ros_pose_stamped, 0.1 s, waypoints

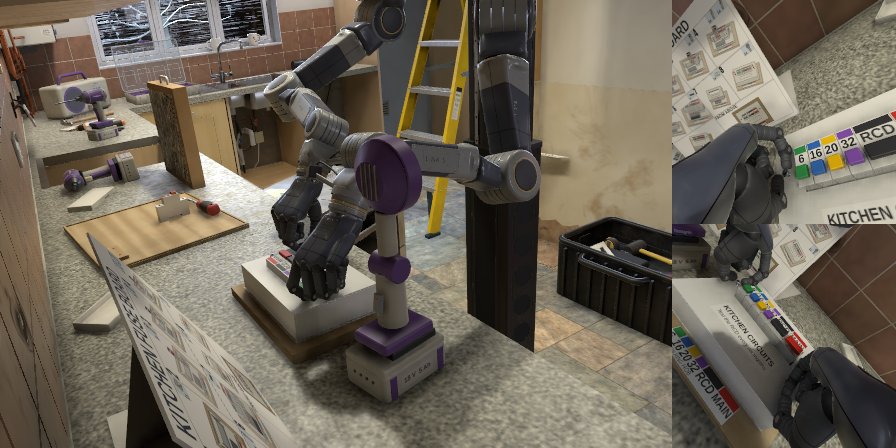R 501 125 971, 1 1 -100, 93 36 1, 0, tips 18 41 104, 19 53 104, 7 43 70, -10 41 62, -22 40 56. L 563 322 976, 0 0 -100, -96 -28 0, 0, tips 9 -41 105, 26 -55 107, 6 -44 74, -10 -42 66, -22 -40 59. Base. Camera 868 1016 1402, -41 -83 -37, -87 48 -10
right_pose: {position: {x: 0.5006, y: 0.1249, z: 0.9705}, orientation: {x: 0.564, y: 0.826, z: 0.005, w: 0.001}}
right_gripper: {position: 0.0000}
right_thumb: {thumb_x: 0.0179, thumb_y: 0.0408, thumb_z: 0.1037}
right_index: {index_x: 0.0195, index_y: 0.0529, index_z: 0.1041}
right_middle: {middle_x: 0.0066, middle_y: 0.0433, middle_z: 0.0699}
right_ring: {ring_x: -0.0096, ring_y: 0.0407, ring_z: 0.0618}
right_little: {little_x: -0.0216, little_y: 0.0401, little_z: 0.0560}
left_pose: {position: {x: 0.5629, y: 0.3222, z: 0.9759}, orientation: {x: 0.799, y: -0.601, z: 0.000, w: 0.002}}
left_gripper: {position: 0.0000}
left_thumb: {thumb_x: 0.0091, thumb_y: -0.0411, thumb_z: 0.1052}
left_index: {index_x: 0.0263, index_y: -0.0553, index_z: 0.1074}
left_middle: {middle_x: 0.0061, middle_y: -0.0440, middle_z: 0.0743}
left_ring: {ring_x: -0.0096, ring_y: -0.0418, ring_z: 0.0659}
left_little: {little_x: -0.0217, little_y: -0.0399, little_z: 0.0594}
base: {forward: 0.0000, left: 0.0000, turn_left: 0.000}

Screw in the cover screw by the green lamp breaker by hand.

right_pose: {position: {x: 0.4995, y: 0.1230, z: 0.9627}, orientation: {x: 0.567, y: 0.823, z: 0.001, w: 0.001}}
right_gripper: {position: 0.0005}
right_thumb: {thumb_x: 0.0179, thumb_y: 0.0392, thumb_z: 0.1059}
right_index: {index_x: 0.0189, index_y: 0.0546, index_z: 0.1068}
right_middle: {middle_x: 0.0065, middle_y: 0.0435, middle_z: 0.0705}
right_ring: {ring_x: -0.0097, ring_y: 0.0408, ring_z: 0.0626}
right_little: {little_x: -0.0213, little_y: 0.0402, little_z: 0.0560}
left_pose: {position: {x: 0.5624, y: 0.3214, z: 0.9759}, orientation: {x: 0.797, y: -0.604, z: -0.001, w: -0.001}}
left_thumb: {thumb_x: 0.0069, thumb_y: -0.0382, thumb_z: 0.1057}
left_index: {index_x: 0.0278, index_y: -0.0566, index_z: 0.1080}
left_middle: {middle_x: 0.0061, middle_y: -0.0440, middle_z: 0.0745}
left_ring: {ring_x: -0.0096, ring_y: -0.0419, ring_z: 0.0651}
left_little: {little_x: -0.0217, little_y: -0.0394, little_z: 0.0585}
base: {forward: -0.0002, left: 0.0001, turn_left: 0.001}
